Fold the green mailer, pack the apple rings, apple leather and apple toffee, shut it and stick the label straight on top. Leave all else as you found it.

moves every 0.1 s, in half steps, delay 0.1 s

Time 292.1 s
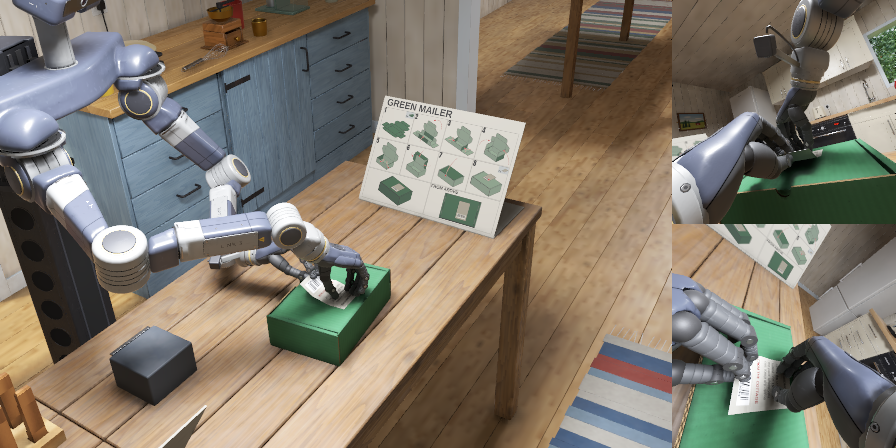C530 R492716553505600497583498556021t515529624i521564625m504565625r487565621l472567609e399660507 L476712563570550450442581500000t515459624i521447625m504443625r487441621l472448609e419701667

Lt500504500i500495500m500495500r500495500l500495500
Rt501499501 Lt500510500i500492500m500495500r500495500l500490500
Lt501510500m500498500r500498501
Lt501509500i500496501r500501501l500494500
Ri500499500 Lt502506501r500503500
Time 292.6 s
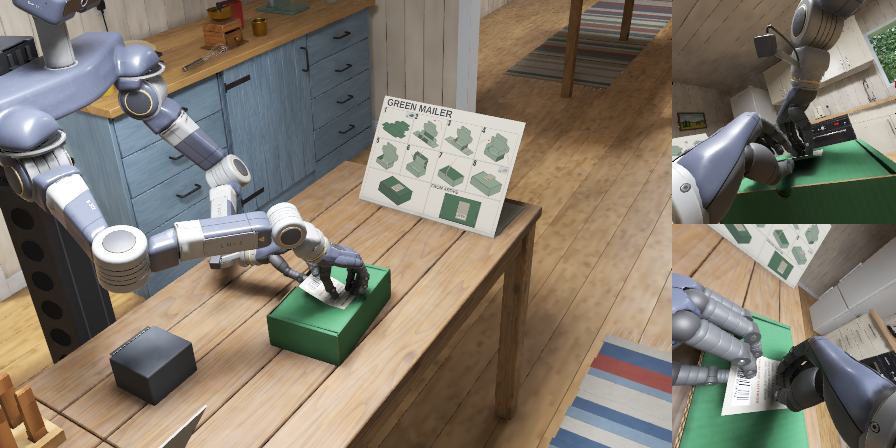C530 R493716553505600497583498556021t515529625i521566625m504565625r487565621l472567609e399660507 L477712563570550450442581500016t514469624i521438625m504437625r487434621l472436609e419701667

Ll500499500
Lt501501500
Lt501499500
L501498502t501498500
L500496500t500498500
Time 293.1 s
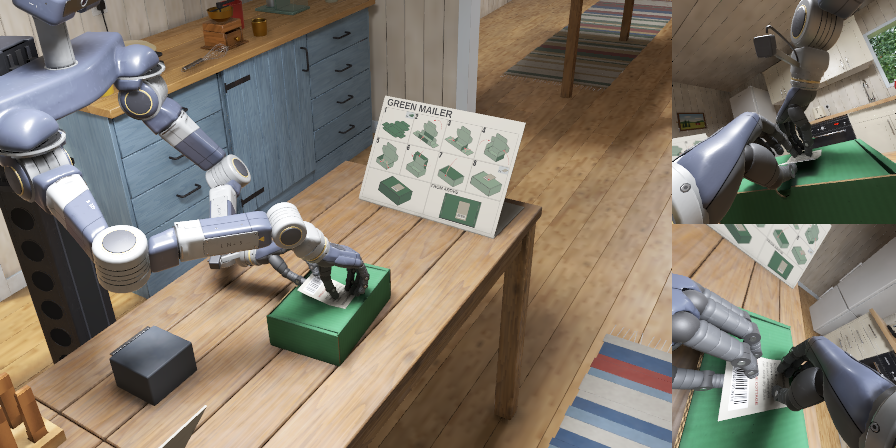C530 R493716553505600497583498556021t515529625i521565625m504565625r487565621l472567609e399660507 L476712563570550450442581500020t516473624i521438626m504437625r487437621l472435609e419701667

Rt500498500 L500494500t500498500e510494501
Lt500498500
L501496502t500498500
L501496502
Lt499498500
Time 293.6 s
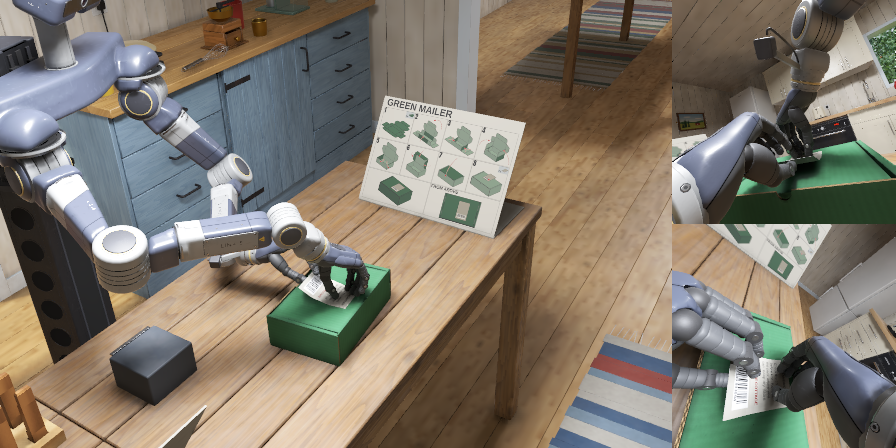C530 R493716553505600497583498556021t515529624i521564625m504565625r487565621l472567609e399660507 L476712563570550449442581500018t516470625i521438626m504437625r487437621l472435609e420701667

L498498501
Lt499499500
hold
L496500502t499500500
L489498506
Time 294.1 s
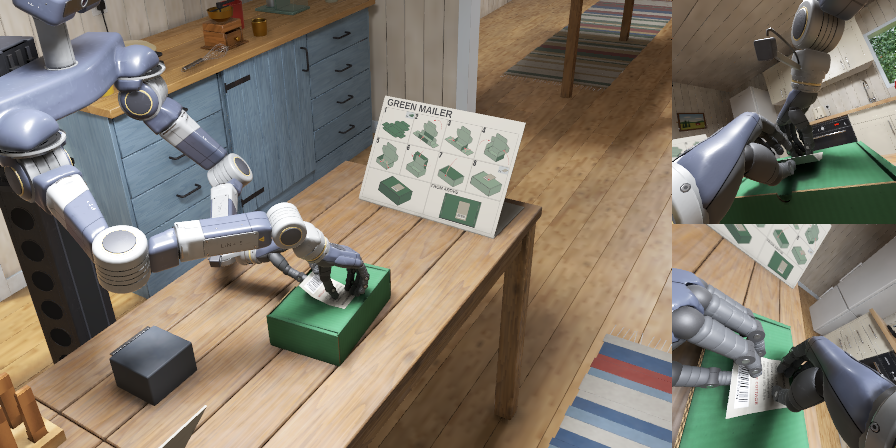C530 R493716553505600497583498556021t515529624i521564625m504565625r487565621l472567609e399660507 L476711563570550450442581500016t515468625i521438626m504437625r487437621l472435609e420701667

L481496511
L473496513
L471494514
Rt497500500 L471494514t500499499
Rt496500500 L469496515
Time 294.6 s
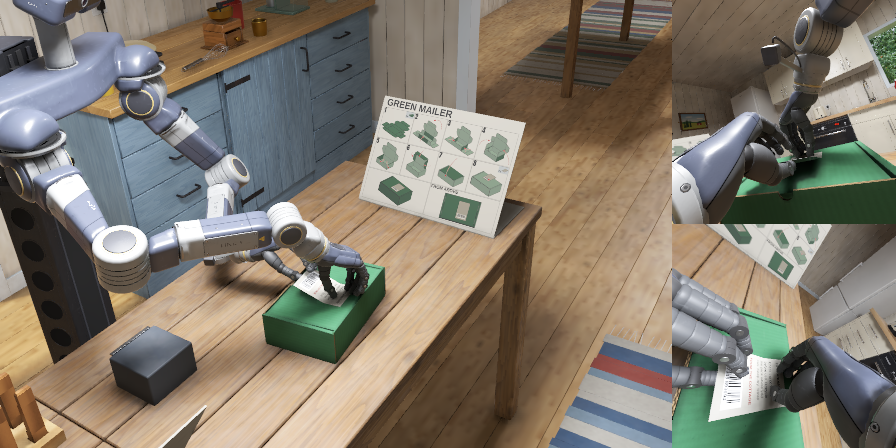C530 R492716553504600497583498556022t518528625i521564625m504565625r487565621l472567609e399660507 L472711565570550450442581500017t515470625i521438626m504437625r487437621l472435609e417703670

Rt495500500 L461500521500502500500
L456504524502502499500
R501504497 L462516523512502500500
R505504497 L473528517522504502500
R509504495 L484538513529506502500e508490518
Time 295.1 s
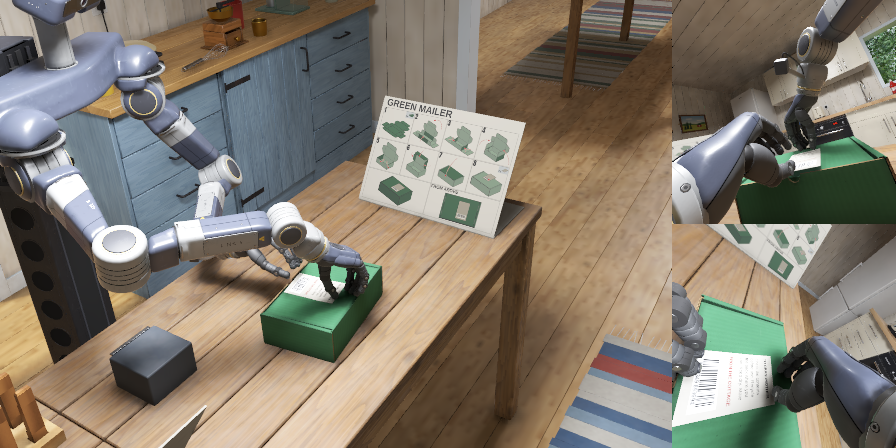C530 R493716553505600497583498556021t515529624i521564625m504565625r487565621l472567609e399660507 L462713571570553452442581505016t515469624i521438626m504437625r487437621l472435609e412704676

R506504494t498500500 L491542512534506504500
R504504495t498501500 L496542509532506505500
L500538504527506503500
L511540499517504502500
L524542494509500504500m501508499
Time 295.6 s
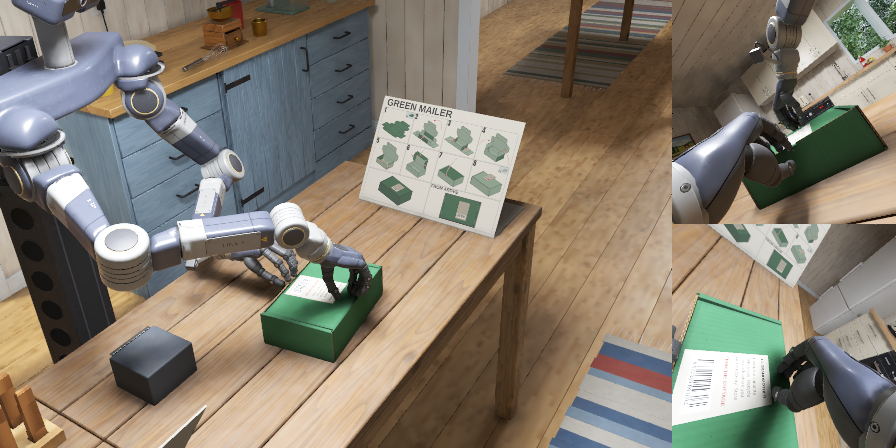C530 R494716552505600497583498556021t513529624i521564625m504565625r487565621l472567609e400661508 L460722573567564463443577529020t515469624i521438626m504429626r487437621l472435609e415702678

Rt501500500 L523538492504500507500m501512499
Lm501516499
Lm501518499
Rt503499501 Lm501520498
R501500502t504498501 Li499500499m501522497
R495492503 L508526498m501523497
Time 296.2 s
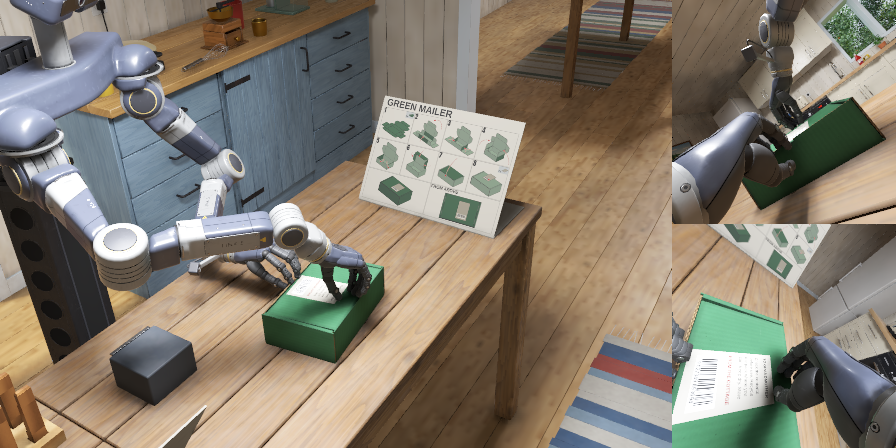C530 R494716552505600497583498556020t512530624i521564625m504565625r487565621l472567609e400661508 L462723573569563464444577530021t515468624i521438626m504427626r487437621l472435609e415702678

R488484507t505498500 L506522499m501525496
R477488513t501500500e489486483 L504518498m500525495
R463496520 L502516499m500526493
R455500522500498500500t499500500 L500518500m501526492
R454502525 Lm502525491
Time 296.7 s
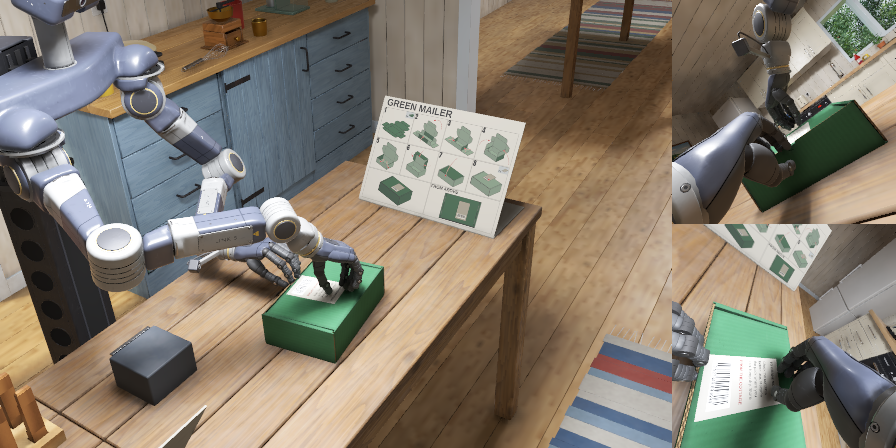C530 R487714556505600497583498556021t516529625i521564625m504565625r487565621l472567609e396659504 L462721573568564464444577531018t515468624i520437625m503433628r487437621l472435609e415702678

R460504522 Li501500501m502525490
R468508517 L500522500m501525489
R477512513 Lm500526488
R486514508e496502497
R497510504500498500500e503496501 Lm502525488r500499501
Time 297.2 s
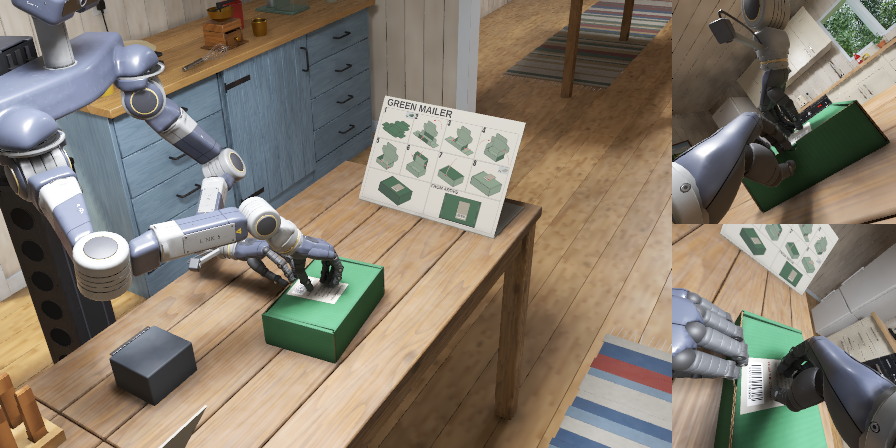C530 R478716561505600497582498557021t515528625i521564625m504565625r487565621l472567609e392660501 L462721573567565464444576531017t515469624i521437626m501435626r487438621l472435609e415702678

R508504498e506498503 Lr501498501
R511504496
R515504494t499501500 Lr501496502
R514504492 Lm505524489
R512504493t498501499
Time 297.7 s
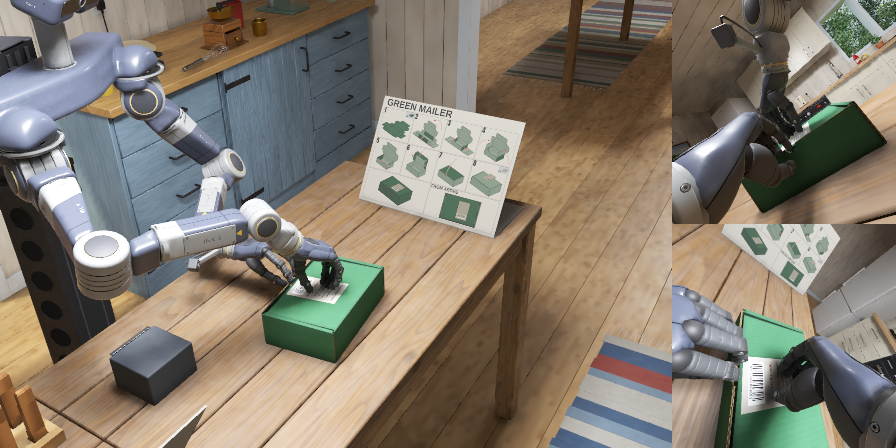C530 R480716560505600497582498557022t516528625i521564625m504565625r487565621l472567609e393660502 L461721573568565465444576532016t515468624i521437626m500437625r488439621l472435609e415702678

R509504495t497501499 Lr500495502
hold
Rt498501500 Lr499494502
hold
R504502498
R514502497 Lr499494502
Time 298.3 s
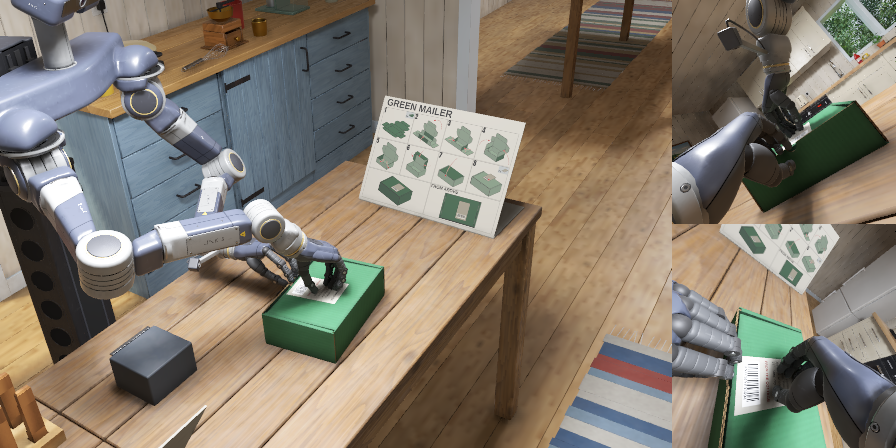C530 R481716559505600497582498557020t514530624i521564625m504565625r487565621l472567609e394660502 L462721573568565465443576531017t515468624i521437626m503436625r488439621l472435609e415702678

R527504494501500497500 Lm502525488r498493502
R528504496503500496500t500500501
R524504498503500496500
R516506500503500496500 Lm501525488r499492502
R505508502
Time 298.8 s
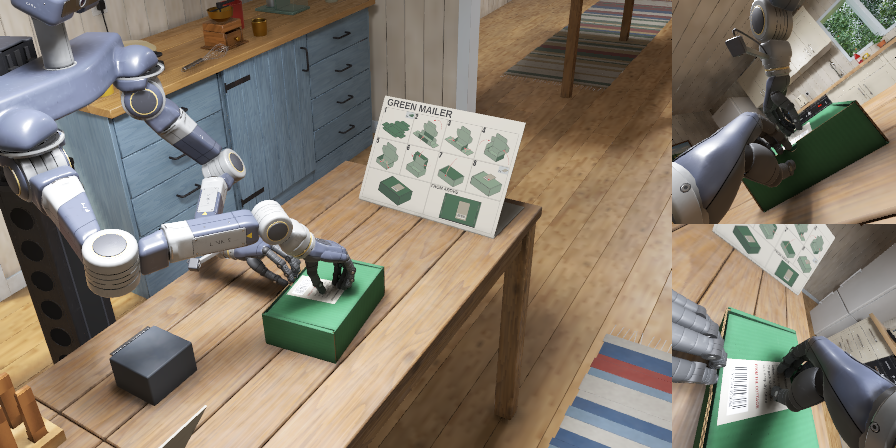C530 R487716559507600498582495557023t516526625i521564625m504565625r487565621l472567609e396661505 L462721573568565465443576531017t515468624i521437626m504436625r487438621l472435609e415702678

R492510507t498504499 L500524496r499495501
R481510511t498505498 Lr501504499
R473510513e484502488 Lr501505499
R468508517502500499500t504503499e484500488 Li499500499r501505499
R465508519t507502500e484502488 Lm498521491r500502499
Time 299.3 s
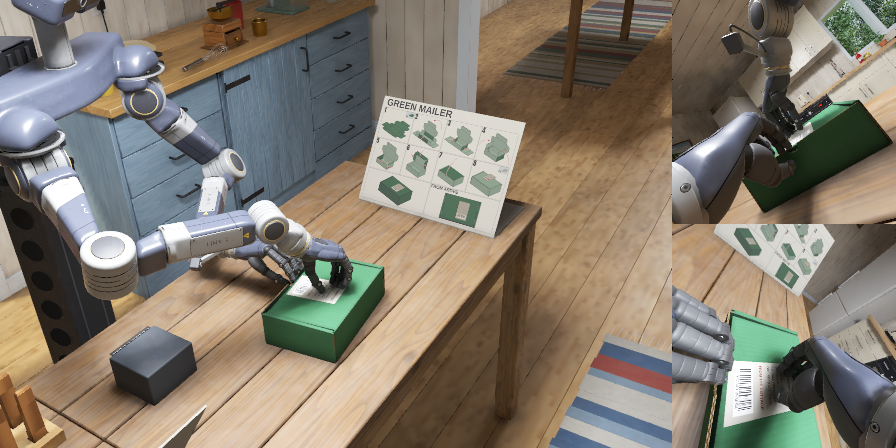C530 R483716561508600498582494557020t509530623i521564625m504565625r487565621l472567609e393661503 L462721573568565465443576531015t515468624i521438626m507439623r487435622l472435609e415702678

R464506518t507501501 Lm498521492
R465506515t506498501
R466506517 Lm500521492
R467508514t503496501 Lm500520492
R469506510t502495502 Lm501520493
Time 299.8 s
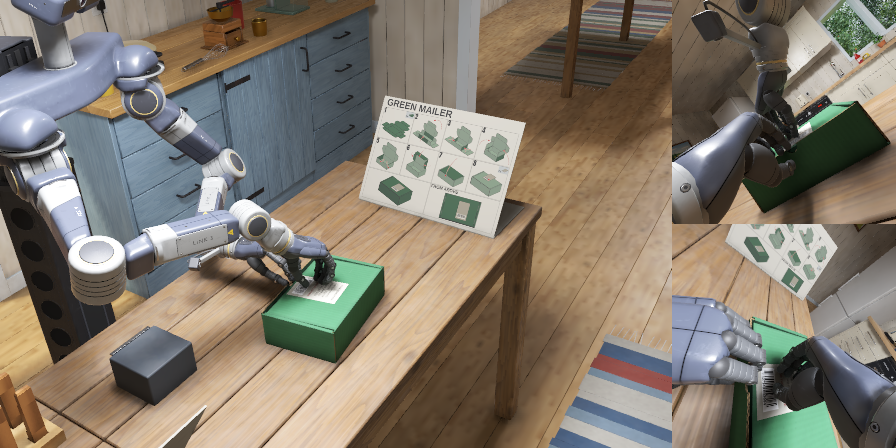C530 R474716565509600499582493557017t516533623i521564625m504565625r487565621l472567609e389662500 L462721573568565465443576531015t515468624i520438625m503439624r487437621l472435609e415702678

R472506499t502494502 Lm504519493
R478508489t502493502
R488508482t501493502 Lm500519493
R497506474t500492502e488494491
R511506474t498492501 Li500499501
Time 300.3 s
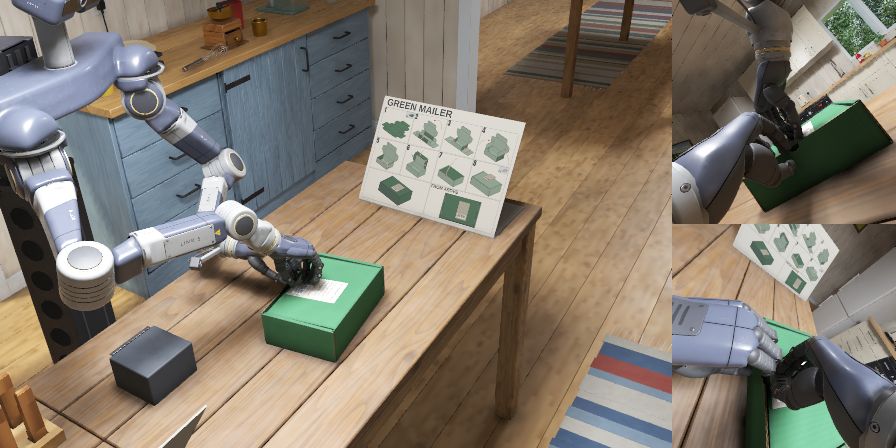C530 R469716564509600499582493557017t519532624i521564625m504565625r487565621l472567609e385662497 L462721574568565465443576531015t515468624i521438625m508438625r487437621l472435609e415702678

R520506475t497492501 Lm498519493
R530506479t495493501
R534506479t494495501 Lm498518493
R537508480t493497500
R537508480t493499500
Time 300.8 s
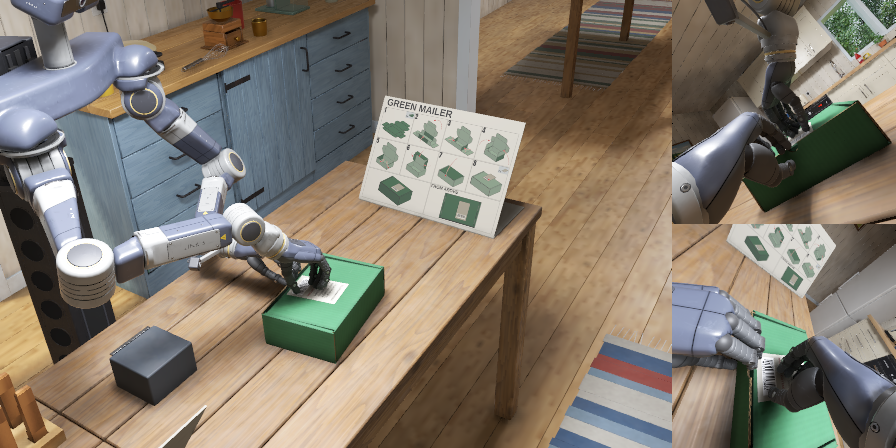C530 R475716559508600499582494557026t519524625i521564625m504565625r487565621l472567609e388661499 L462721573568565465443576531016t515468624i521437626m505438625r487437621l472435609e415702678

R535508481t493501499
R535508481t494503499e515498510
R538508481t495504499
R536506482t497504499
R536506482
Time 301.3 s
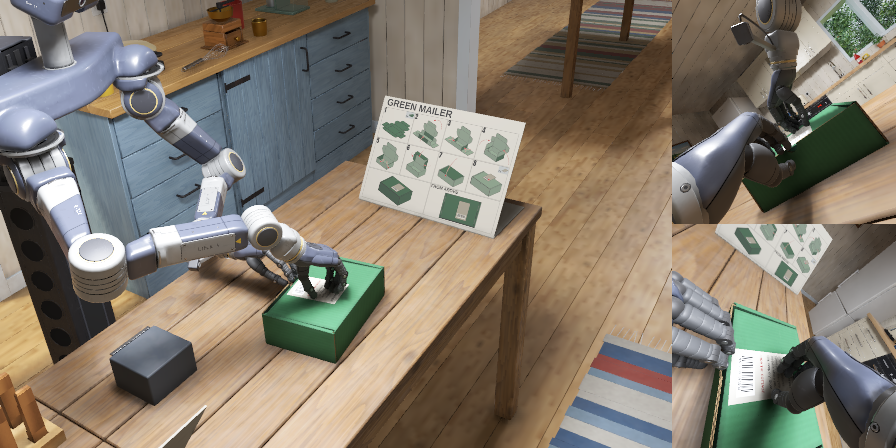C530 R484716555508600499582494557024t513526625i521564625m504565625r487565621l472567609e392661502 L462721573568565465443576531016t515468624i521437626m504437625r487437621l472435609e415702678

R532506484t499503500 Lm500518493
R522506490t499503500
hold
Rt499502500
Rt500502500
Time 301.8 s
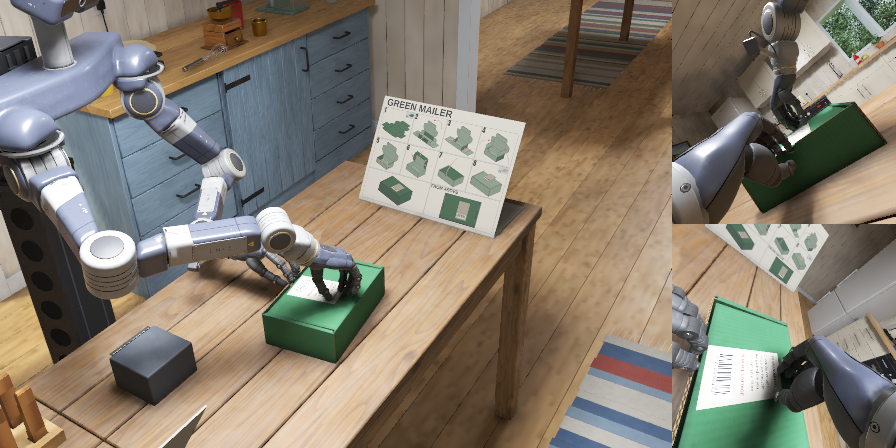C530 R489716552508600499582494557020t513529624i521564625m504565625r487565621l472567609e395661504 L461721572567565464444576532017t515468624i521437626m501437625r487437621l472435609e415702678

R502504499t500497500i500504500m500504500r500504500l500504500 L504520503t500505500i500496499m503514493r500496500l500496500
R502488499497500504500t501486500i500513500m500512500r500511500l500512500 L501502502t500513501i500488500m503507495r500487500l500488500
R498466496497500506500t501483500m500512500r500512500 L497480504t500520500i500481500m503499496r500482500l500484500
R486446496t501489500i500508500l500508500e497462486 L490456510m502495498r500485500l501487500e505494509
R466440492499504498500t501497500 L483440523499498503500t500509500m501488501e507490517
R438448486504510495500 L489444547502494508500m500482503l500495500e502486533
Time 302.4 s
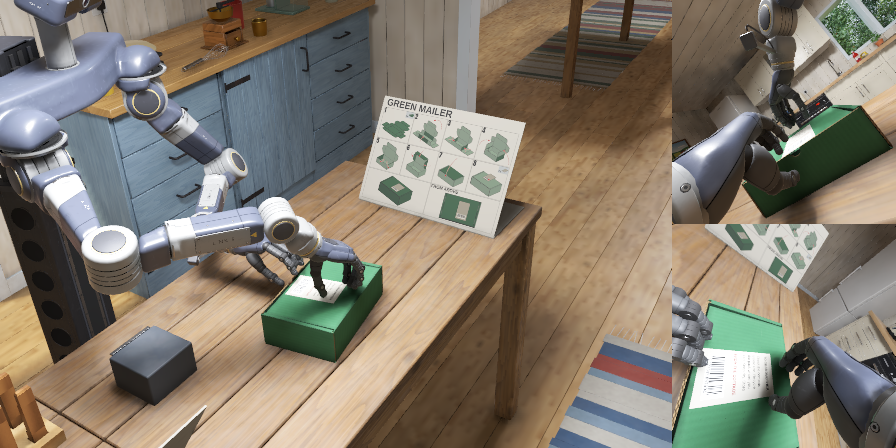C530 R488708551505600497582497557048t514515624i521577625m504577626r487578621l472580609e393654500 L461715574566567465441574532046t515488624i521419625m505435622r487418621l473418609e416701680

R417460486508512493500 L503454571505492513500m499485503e499480551
R407466485509514491500t500501500 L510460584506490515500e499474560
R405468486509516491500 L513464589506490515500e498468563
R404468487508516493500 L514464591507490517500e496464564
R404468487508514493500 L514464591507490517500m500499500e493462561
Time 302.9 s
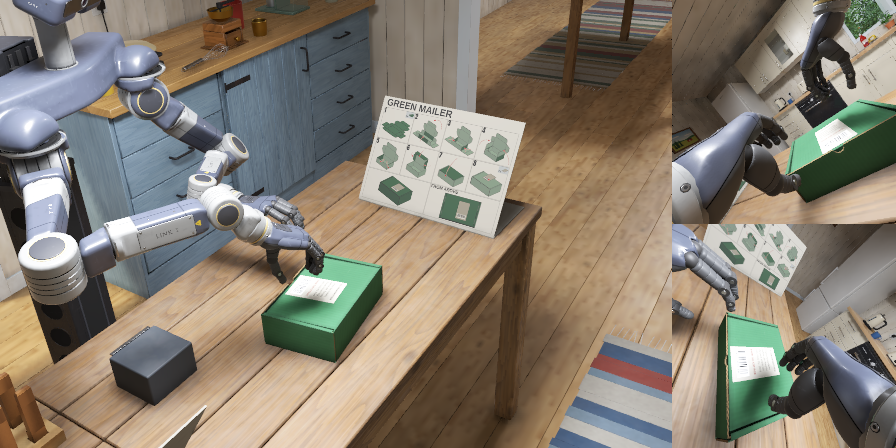C530 R465697547513599503589487545047t515516624i521577625m504578626r487578621l472580609e368652488 L462703595559576474430565530057t515490625i521418625m504418625r487417621l473414609e415693697

R404468487510514492500 L514464591507490517500e490460560
R412470489510514492500 L514464591507488517500e487456560
R446482493504508495500 L513464589505488518500e485452559
R481494499 L514464588504490516500e480448559
L515466590507490517500e477444558
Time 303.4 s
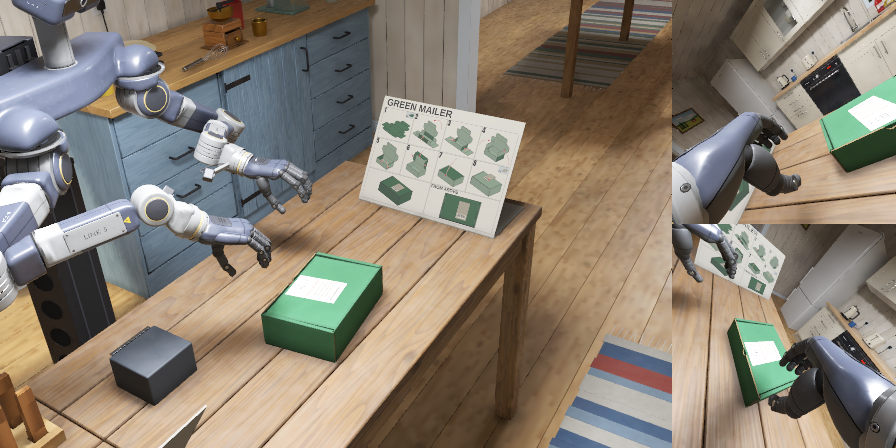C530 R445690544520598507592478534047t515516624i521577625m504578626r487578621l472580609e348654486 L466694620548586483418551526057t515490625i521417625m504417625r487417621l473414609e411681714

L514468584507490517500e476446552
L506478552e483464528
L498492517
hold
hold
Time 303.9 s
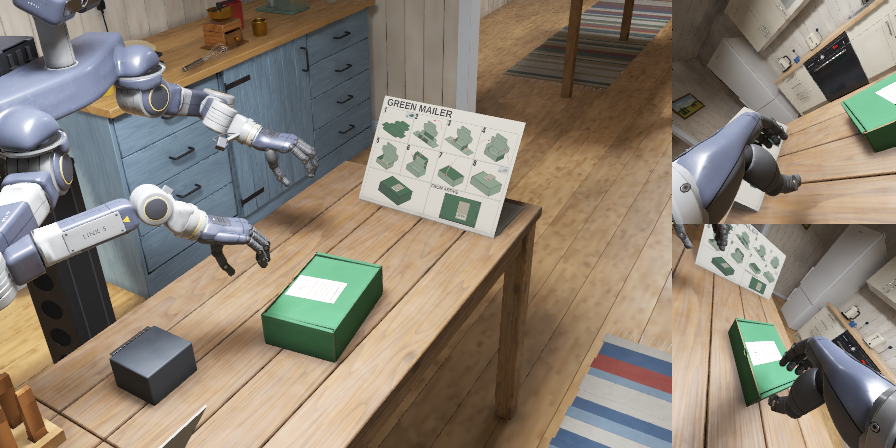C530 R445690545520598507592479534047t515516624i521577625m504578626r487578621l472580609e348654486 L468688634541590489413543523057t515490625i521417625m504417625r487417621l473414609e407673721

hold
hold
L498500501
L498502501
hold
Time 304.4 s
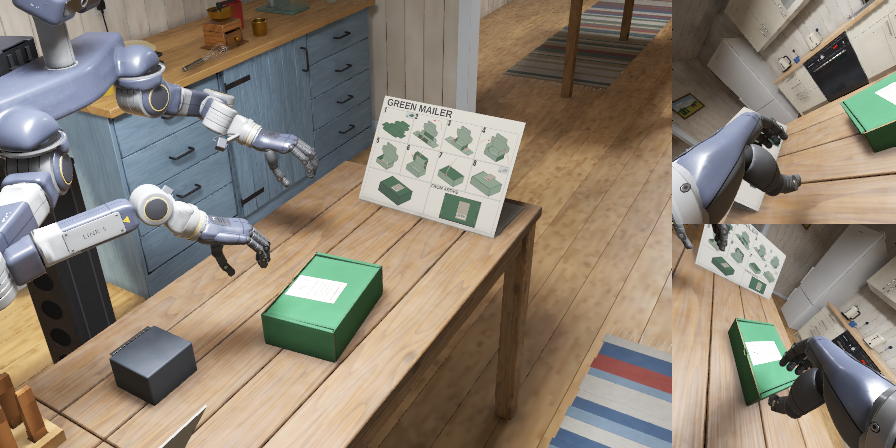C530 R445690544520598507592479534047t515516624i521577625m504578626r487578621l472580609e348653486 L468689634541590489413543523057t515490625i521417625m504417625r487417621l473414609e407673721

hold
hold
R498496501 L498496501
R498488501e501498502 L498486501e505488497
R498474501e501484502 L498474501e505474497
R497462499e500468500 L498462501e505464497
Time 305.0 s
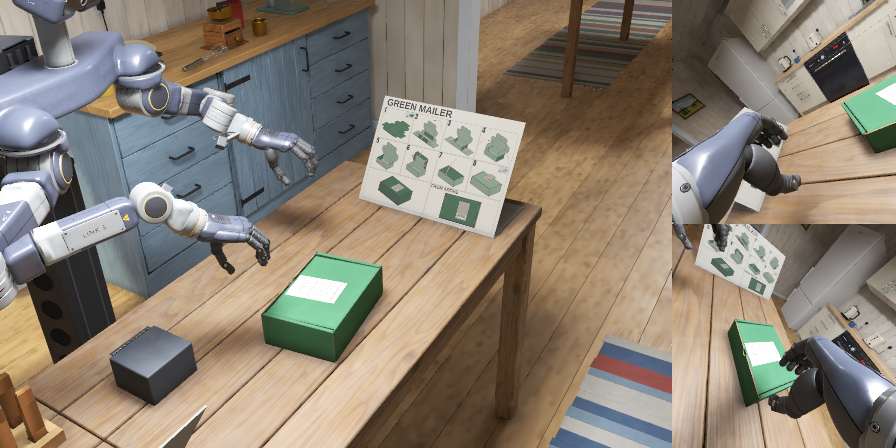C530 R445689545520598507592479534047t515516624i521577625m504578626r487578621l472580609e348653486 L468687634541590489413543523057t515490625i521417625m504417625r487417621l473414609e407672721

R497454499e502460499 L497454499e508460498
R498458501e502462499 L497458499e505462497
R499462503e503464501 L498462501e503464496
R498466501e500466500 L498466501e501466497
R498466501e500466500 L498466501e501466497
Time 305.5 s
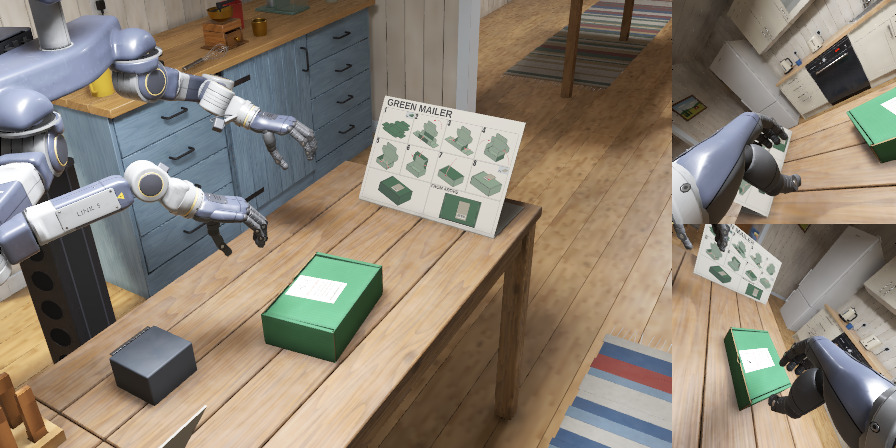C530 R445677545520598507592479534047t515516624i521577625m504578626r487578621l472580609e348642486 L468675634541590489413543523057t515490625i521417625m504417625r487417621l473414609e408660721

R498466501e500466500 L498466501500500500500e501466497
R498464501e500466500 L498466501e501464497
R497462499e500464500 L498462501e502462499
R497464499e500464500 L498462501e502464499
R498466501e500466500 L498466501e499466498
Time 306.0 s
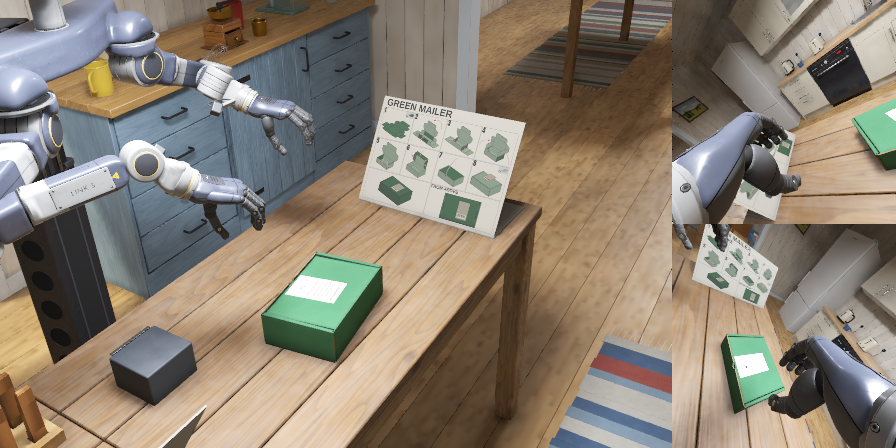C530 R445667544520598507592479534047t515516624i521577625m504578626r487578621l472580609e348632486 L468665634541590489412543523057t515490625i521417625m504417625r487417621l473414609e409650721

R498462501e503464501 L498464501e501464497
R498462501e503464501 L498462501e502462499
R498464501e500464500 L497462499e502464499
R498462501e500462500 L497462499e501462497
R498464501e500462500 L496464502e497462499
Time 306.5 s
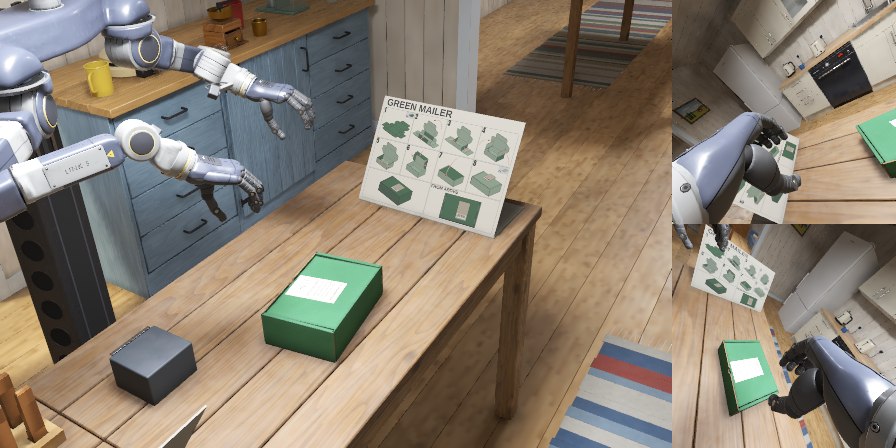C530 R445657544520598507592479534047t515516624i521577625m504578626r487578621l472580609e348621486 L468655634541591489412543523057t515490625i521417625m504417625r487417621l473414609e408640721

R498474501e498470501 L496474502e493468499
R498488501e498484501 L498488501e496482500
hold
hold
hold
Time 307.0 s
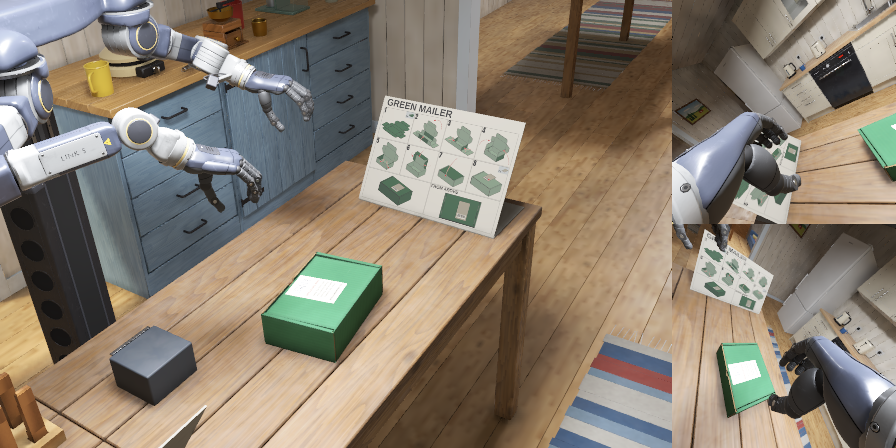C530 R445654544520598507592479534047t515516624i521577625m504578626r487578621l472580609e348617486 L469652634541591489412543523057t515490625i521417625m504417625r487417621l473414609e407636721

hold
hold
B504504499
B512511498
B522521497
R508500507 B530529495
